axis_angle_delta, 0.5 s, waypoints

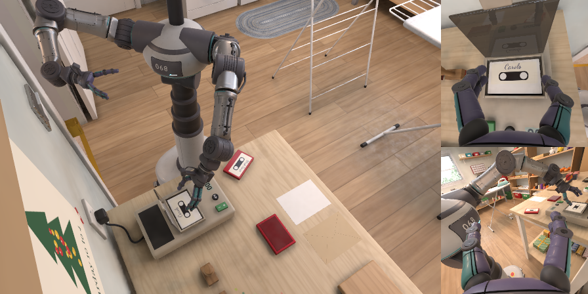R 288 -109 1091, -10 99 -7, 99 9 -14, 83, tips 0 -50 96, 8 49 97, -8 49 97. L 536 199 963, 57 -41 -72, -74 -64 -22, 68, tips 0 40 96, 8 -39 97, -8 -39 97. Camera 865 380 1707, -57 -14 -81, -25 97 1

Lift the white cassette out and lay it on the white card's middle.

right position: 0.0 0.0 0.0
left position: 0.8 -0.8 -2.8; rotation: -0.82 -0.55 -0.15 3.8; gripper: 6.8; thumb: 0.0 -0.1 0.0; index: 0.0 0.0 0.0; middle: 0.0 0.0 0.0
